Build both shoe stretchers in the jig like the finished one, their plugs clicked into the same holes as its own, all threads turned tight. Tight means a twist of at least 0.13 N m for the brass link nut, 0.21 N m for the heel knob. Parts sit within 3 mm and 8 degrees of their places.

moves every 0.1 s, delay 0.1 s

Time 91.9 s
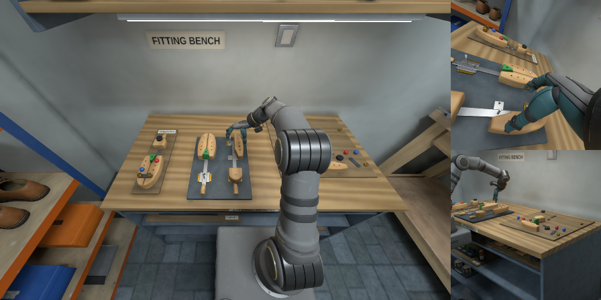C549 R515628374486597480415499553078t513494605i518585606m503585606e537558298 E500549

R574500511503531496500
R574501511503531495500
R574502511503531495500e506499497
R574503511503531494500
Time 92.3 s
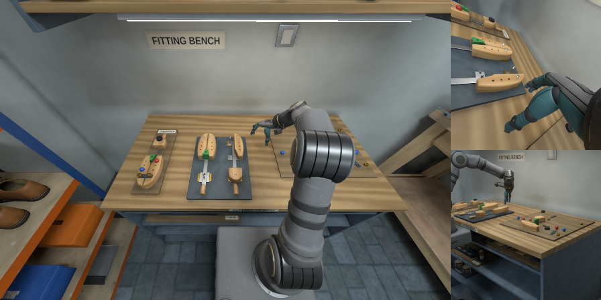C549 R542628378485598490443499582078t513494605i518585606m503585606e542556294 E500549

R573503511502531494500
R573504511501531494500
R573506511501531494500
R573508512501531494500
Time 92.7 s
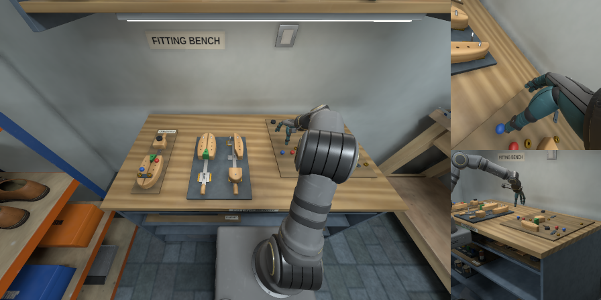C549 R569629382490599498479500598078t513494605i518585606m503585606e544557295 E500549

R571510512500531494500
R563512511499527494500
R553514510499523495500
R536515507500516496500
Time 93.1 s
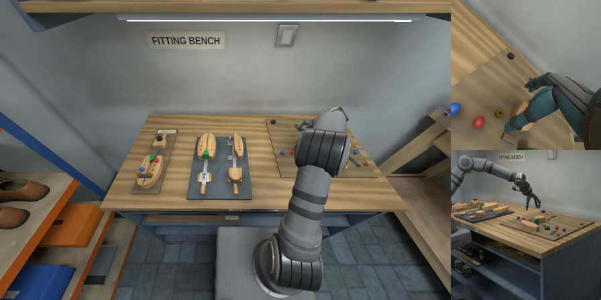C549 R595633386496600500517500599078t513494605i518585606m503585606e548562302 E500549

R522514504500510498500
R509509502
hold
hold
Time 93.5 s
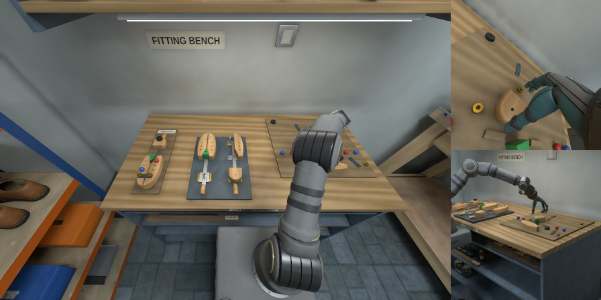C549 R606637388499600500532500595078t513494605i518585606m503585606e550567307 E500549

hold
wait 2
R499500500
hold
hold
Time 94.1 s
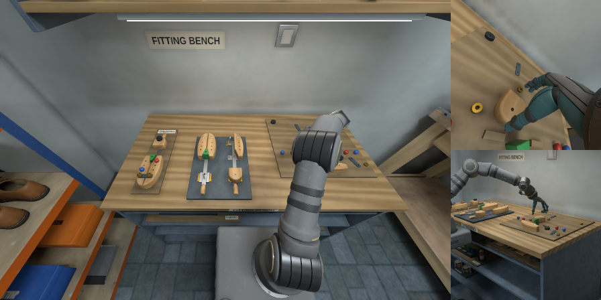C549 R606638388500600500532500595078t513494605i518585606m503585606e550567307 E500549

hold
R499506500
R499513499
R500519499
R501520499500501499500
